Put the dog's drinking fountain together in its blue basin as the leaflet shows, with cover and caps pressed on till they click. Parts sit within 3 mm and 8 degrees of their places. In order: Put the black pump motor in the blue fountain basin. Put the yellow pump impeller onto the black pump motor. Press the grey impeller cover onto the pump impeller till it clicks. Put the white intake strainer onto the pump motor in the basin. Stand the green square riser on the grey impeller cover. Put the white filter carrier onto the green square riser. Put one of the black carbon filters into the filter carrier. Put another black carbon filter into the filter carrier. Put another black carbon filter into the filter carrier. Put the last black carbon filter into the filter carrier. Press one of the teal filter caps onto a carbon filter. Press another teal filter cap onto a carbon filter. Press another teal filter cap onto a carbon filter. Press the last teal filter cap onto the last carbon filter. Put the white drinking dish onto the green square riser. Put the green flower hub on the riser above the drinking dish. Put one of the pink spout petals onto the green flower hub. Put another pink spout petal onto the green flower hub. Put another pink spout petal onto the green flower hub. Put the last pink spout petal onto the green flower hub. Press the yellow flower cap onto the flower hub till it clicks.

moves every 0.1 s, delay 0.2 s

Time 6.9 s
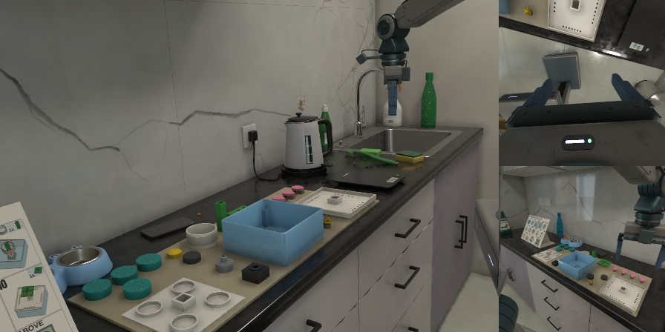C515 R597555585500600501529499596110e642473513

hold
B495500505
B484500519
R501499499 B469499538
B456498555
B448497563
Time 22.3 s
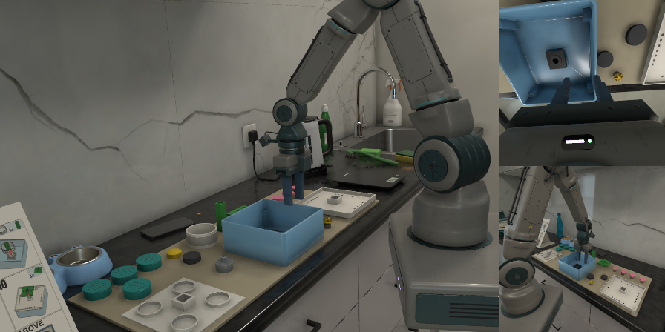C515 R522602539499600500559501581043e573478509

R533514522500500499497e510504515
R523522516
R514527510
R507526505
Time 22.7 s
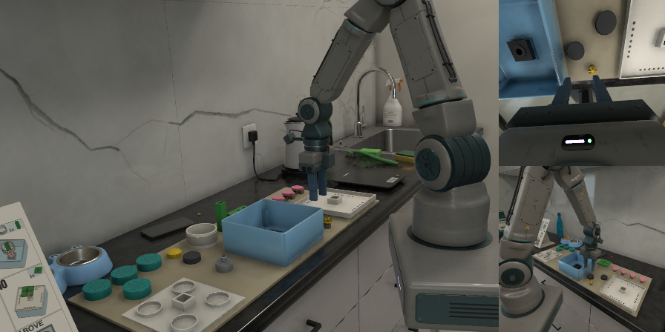C515 R538605550499600499559501581040e580477513

R503521502
R501512500501500500500
hold
hold
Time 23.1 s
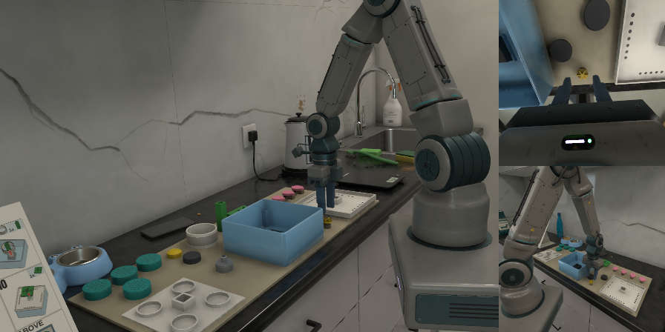C515 R542616553500600499559501581040e576482522

hold
R500507500
R501514501
R501516501
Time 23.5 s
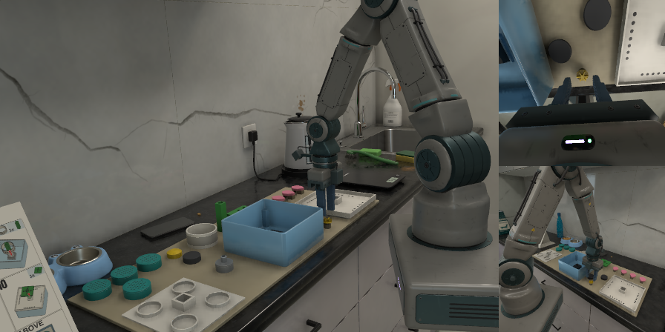C515 R542616553500600500559500581040e576483522

R501514500
R501508499
hold
hold
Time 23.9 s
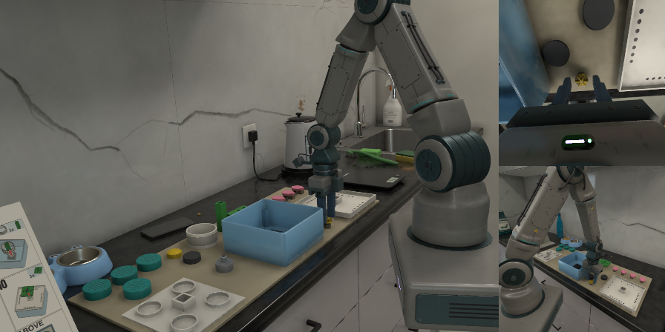C515 R543622553500600500559500581040e573485526

R500500500500500500473
R499500500
hold
hold
hold
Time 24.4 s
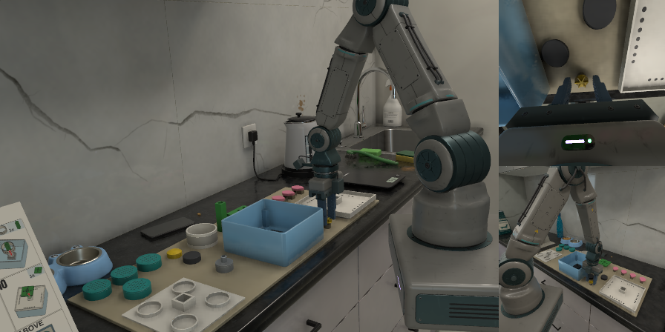C515 R543623553500600500559500581040e573485526

hold
hold
hold
hold
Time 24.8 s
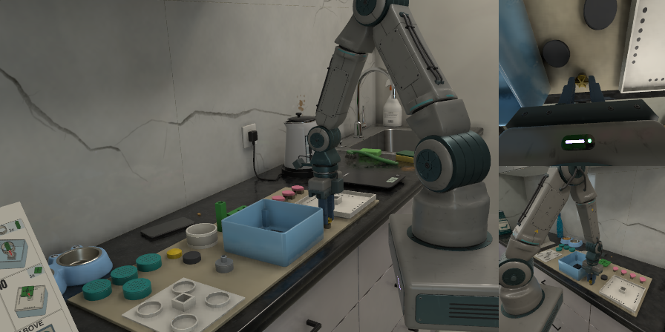C515 R543623553500600500559500581024e573485526

hold
R500488500
R500475500
R501461500
R498454498
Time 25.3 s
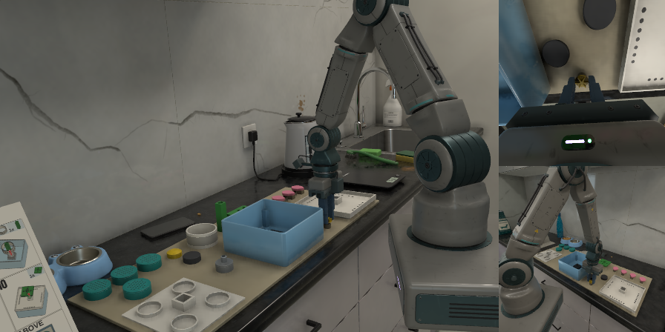C515 R543620553500600500559500581024e576483523

R488457492
R477467484
R465482477
R458494472
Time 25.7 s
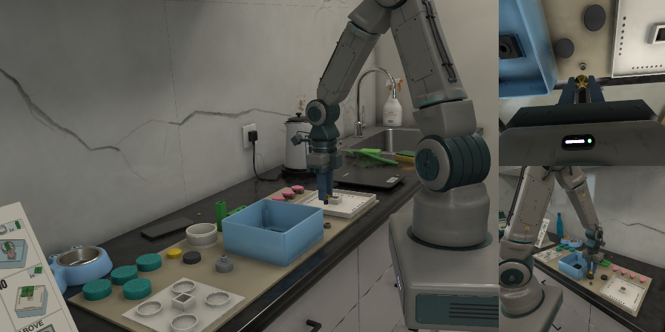C515 R540602551500600500559500581024e581476509

R454499471
R454500470
R455500470500500500500
R458502472
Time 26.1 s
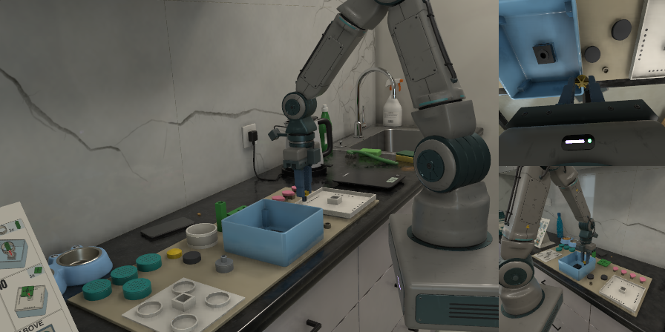C515 R524599541500600500559500581024e576477508

R470513480e478510509
R483524489
R494527497
R499524499
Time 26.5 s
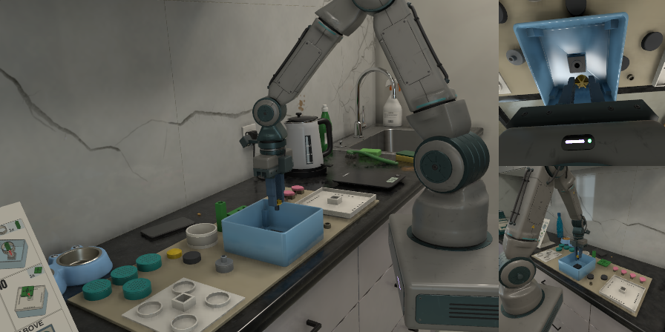C515 R507601530501600500559499581024e566480509

R501514500
hold
hold
hold
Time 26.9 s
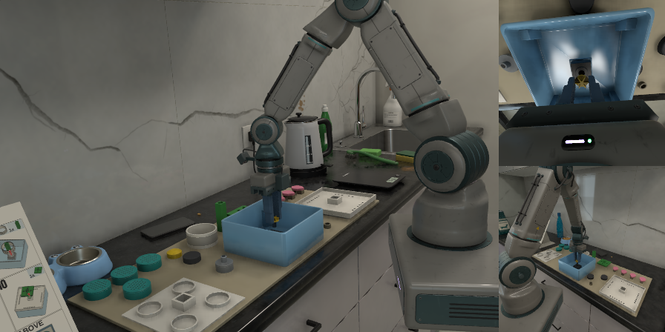C515 R505611529500600500559500581024e560484514

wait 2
R499500499
hold
R500500500
hold
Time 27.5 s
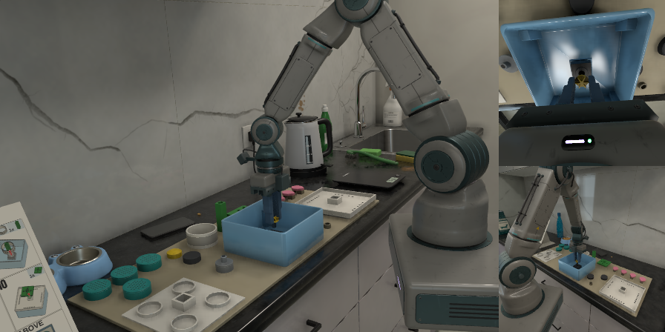C515 R505611529500600500559500581024e560484514

hold
hold
R500505500
R500509500
R500510500
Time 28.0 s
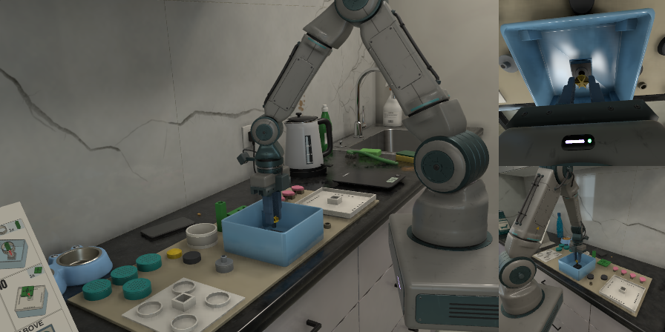C515 R505611529500600500559500581024e560484514

R499508501
R500508500
R500509500
R500509500
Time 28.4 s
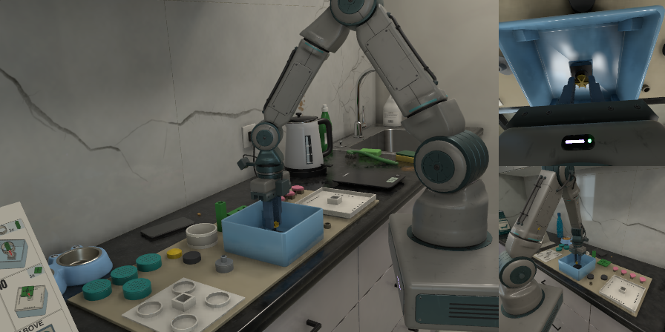C515 R505614529500600500559500581024e557486515

R500506500
R500503500
hold
hold
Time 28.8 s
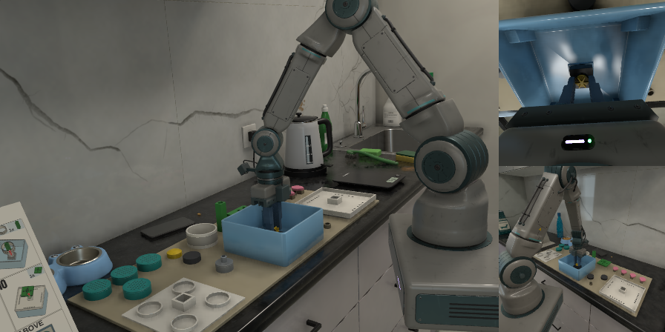C515 R505618529500600500559500581024e555487516

R500500500500500500511
hold
hold
hold
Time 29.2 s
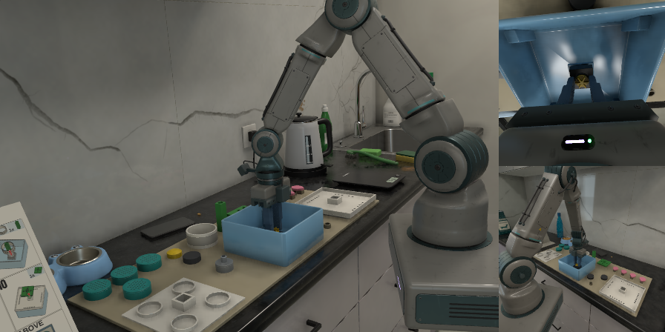C515 R505618529500600500559500581035e555487516

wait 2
R500489500
R498478498
R492468492
R484465484500500500497
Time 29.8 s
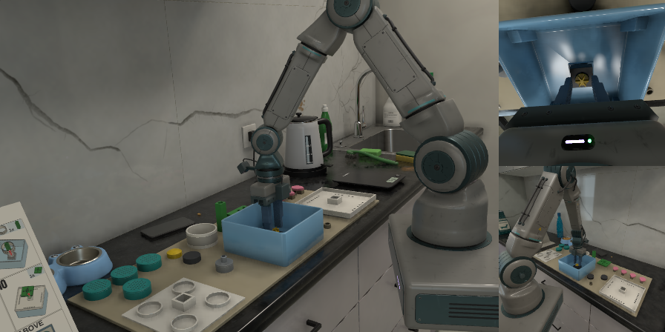C515 R505615529500600500559500581035e556487516

R475473475
R468485468500500500495
R464496464
R463500464e475511495
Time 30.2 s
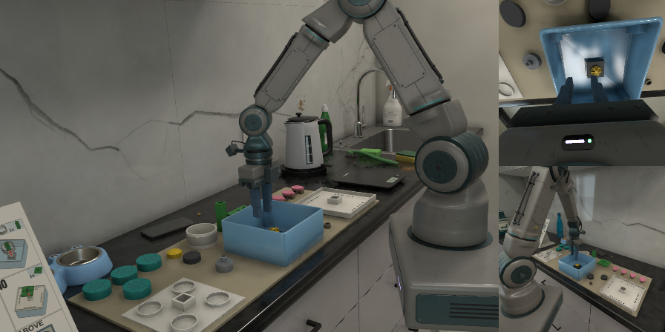C515 R497603521500600500559500581030e560482509

R464504465
R467508467
R475516474
R483523483500500500497
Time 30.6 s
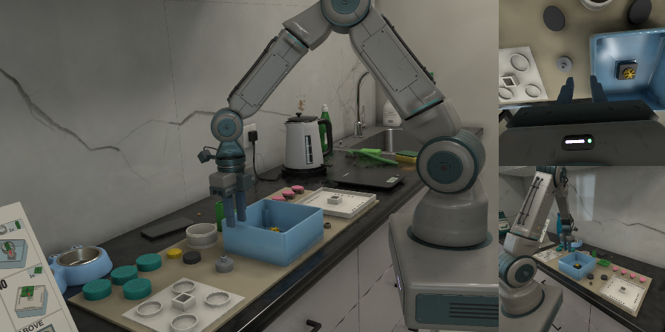C515 R481603506500600500559500581030e550486506

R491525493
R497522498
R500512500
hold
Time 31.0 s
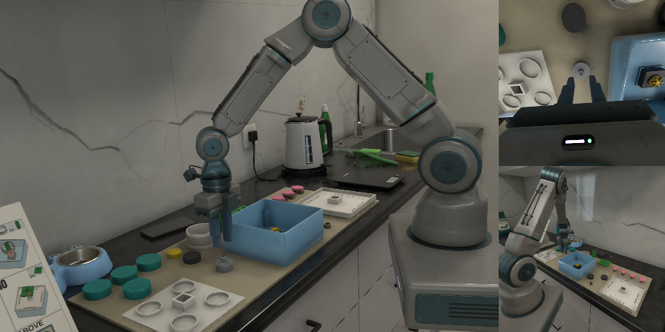C515 R474614500501600500559500581027e538494505

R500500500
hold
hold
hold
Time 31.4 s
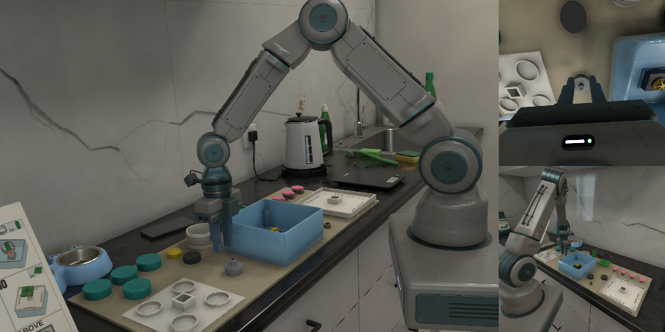C515 R475615500500600500559500581027e538494505

hold
R507499493
R514499487
R521499481
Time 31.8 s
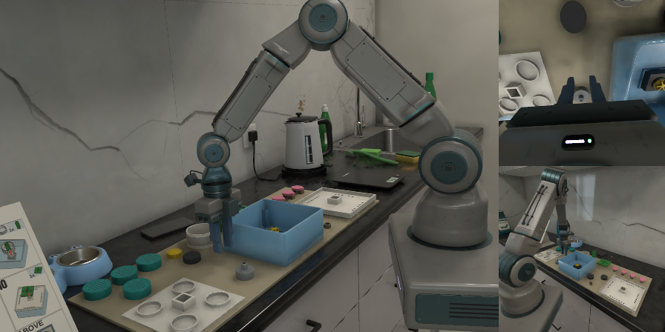C515 R475615500500600500559500581027e538494505

R525500479
R522500481
R516500486
R508500493500500500500
